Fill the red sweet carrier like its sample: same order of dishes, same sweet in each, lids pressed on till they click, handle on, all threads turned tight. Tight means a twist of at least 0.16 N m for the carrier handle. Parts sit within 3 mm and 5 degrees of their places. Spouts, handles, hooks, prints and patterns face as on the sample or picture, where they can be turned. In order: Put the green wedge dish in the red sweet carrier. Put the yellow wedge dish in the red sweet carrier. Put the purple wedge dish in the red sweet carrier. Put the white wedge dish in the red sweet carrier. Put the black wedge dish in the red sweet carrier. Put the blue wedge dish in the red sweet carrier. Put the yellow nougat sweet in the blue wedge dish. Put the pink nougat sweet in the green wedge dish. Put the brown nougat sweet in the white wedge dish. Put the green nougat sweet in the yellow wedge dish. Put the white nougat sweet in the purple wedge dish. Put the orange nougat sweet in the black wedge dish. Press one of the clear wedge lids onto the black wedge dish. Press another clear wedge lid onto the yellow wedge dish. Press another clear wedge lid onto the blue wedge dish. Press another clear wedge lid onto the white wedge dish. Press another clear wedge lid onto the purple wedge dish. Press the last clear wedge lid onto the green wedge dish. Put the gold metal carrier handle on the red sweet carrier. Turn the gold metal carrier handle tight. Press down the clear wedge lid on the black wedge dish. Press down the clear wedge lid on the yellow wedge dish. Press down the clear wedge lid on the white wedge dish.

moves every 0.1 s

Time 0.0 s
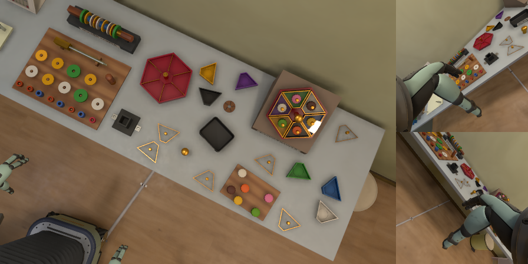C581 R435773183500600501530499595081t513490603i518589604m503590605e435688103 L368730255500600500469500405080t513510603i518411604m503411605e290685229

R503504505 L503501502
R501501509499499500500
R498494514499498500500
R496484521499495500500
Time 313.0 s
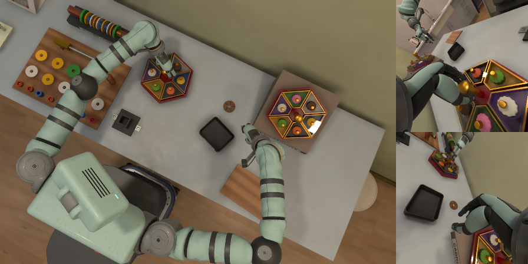C581 R547781293499600500469500595011t512523604i513556605m505536562e548723200 L471794360499600500428499569036t514485604i518437605m503437605e401754330

L497498499500455500500
L497499499500447500500
L499499499500444499500
L500498498500443499500
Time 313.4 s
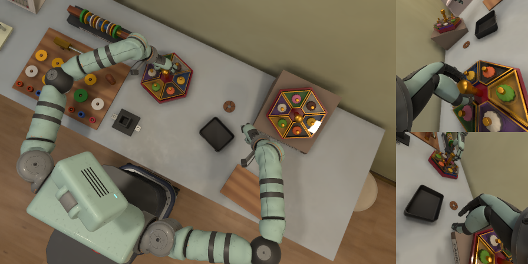C581 R547781293499600500469500595011t512523604i513556605m505536562e548723200 L470794360498600500400498500036t513485604i518437605m503437605e379754335

L500498498500443499500
L500498499500444499500
L500498500500444499500
L500498501500443499500
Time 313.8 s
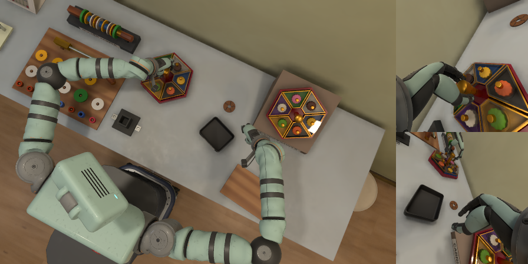C581 R547781293499600500469500595011t512523604i513556605m505536562e548723200 L470795359499600499434499425036t513485604i518437605m503437605e380745336

L499498501501442500500
L499498500501443501500
L499497500501448501500
L498497499500455501500t500499500i500502500m500502500
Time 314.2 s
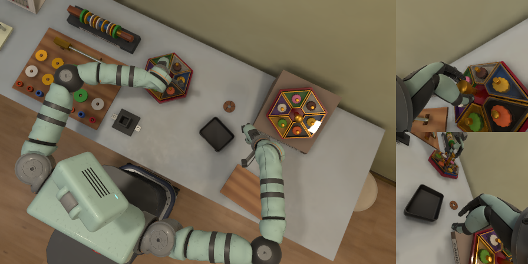C581 R547781293499600500469500595011t512523604i513556605m505536562e548723200 L471794360501600499512499401036t513485604i518437605m503437605e398739331

L498498499500471500500t500495500i500505500m500505500
L498498499501489500500m500505500
Li500505500m500505500
Lt499499500i500505500m500505500
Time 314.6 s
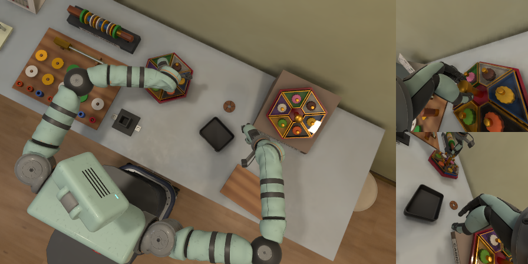C581 R547781293499600500469500595011t512523604i513556605m505536562e548723200 L470794360501600500537500407028t513482604i518441605m503441605e404738328

Li500501500m500501500
Lt500492499i499504499m500502499
Lt501486497i499508498m500503498
Lt501484496i499510497m500505498
L499499499499514500500t501484496i499512497m500507498
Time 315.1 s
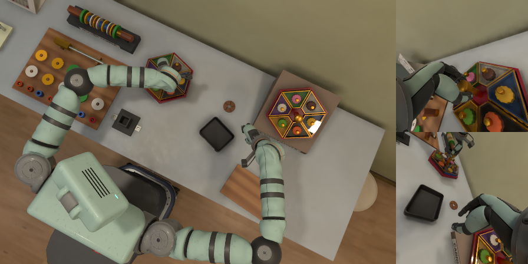C581 R547781293499600500469500595011t512523604i513556605m505536562e548723200 L470794360500600500534500406025t513479604i518442605m503442605e405738328

L499499499499531500500
L498499499500544500500t500487497i500511497
L498499498500552500500t500485496
L499499498499555499500i500511497e458515510
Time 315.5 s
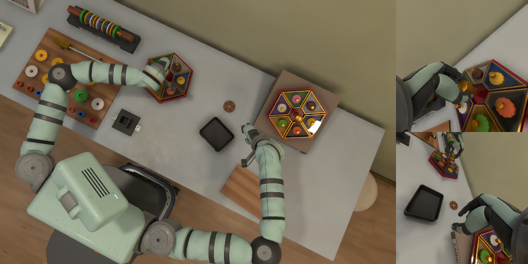C581 R547781293499600500469500595011t512523604i513556605m505536562e548723200 L470794360499600499466499406024t514480604i518443605m503442605e390743334

L499499499499555499500
L498499498500555499500
L498499499500555499500
L498499499500555500500
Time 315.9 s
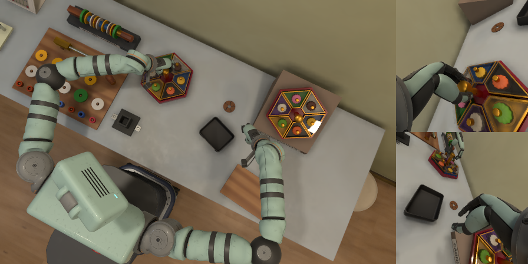C581 R547781293499600500469500595011t512523604i513556605m505536562e548723200 L470794359499600500407499462024t513480604i518443605m503442605e377749336

L498499500499556500500
L499499500499556499500
L499499500499555499500
L499499499499551499500
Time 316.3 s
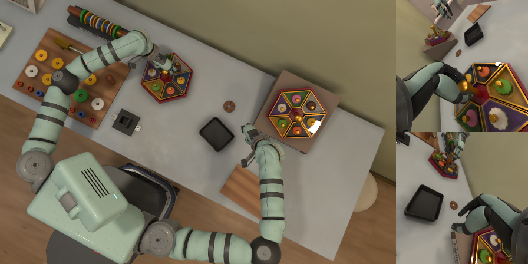C581 R547781293499600500469500595011t512523604i513556605m505536562e548723200 L470794359499600500410499543024t515480604i518443605m503443605e386756334

L499499499500544500500
L499499499500528500500
L499499498500511500500
Lt497484496
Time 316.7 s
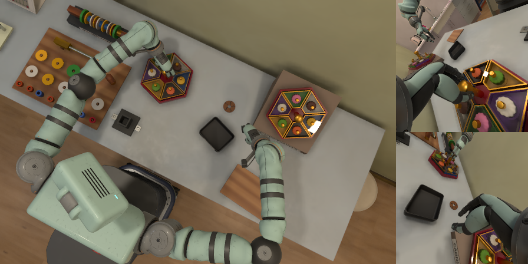C581 R547781293499600500468500595011t512523604i513556605m505536562e548723200 L470794359500600500430500571024t515480604i518443605m503443605e401754330

hold
Lt497486497i499509498m501504499
Lt499494499i500504499m500502499
Lt501500500i500499500m500499500
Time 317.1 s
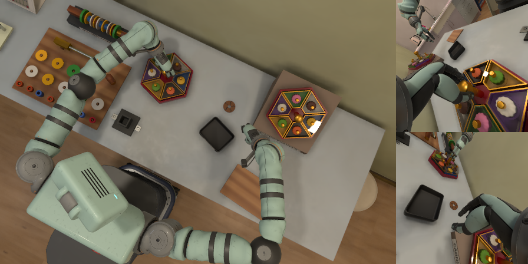C581 R547781293499600500469500595011t512523604i513556605m505536562e548723200 L470794359500600500430500571025t515481605i519443605m503443605e401754330

Lt500501500
Lt500501500i500498500m500498500
Lt499502500i500498500m500497500
Lt500503500i500496500m500496500
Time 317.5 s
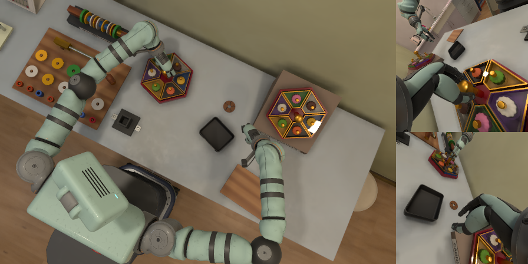C581 R547781293499600500469500595011t512523604i513556605m505536562e548723200 L470795360500600500430500571031t516484605i519440605m503441605e402754330

Lt500503500
Lm500498500
Lt499500500i500498500m500498500
L498498499500499500500t498499500i499499500
L498498499500486500500i499499500
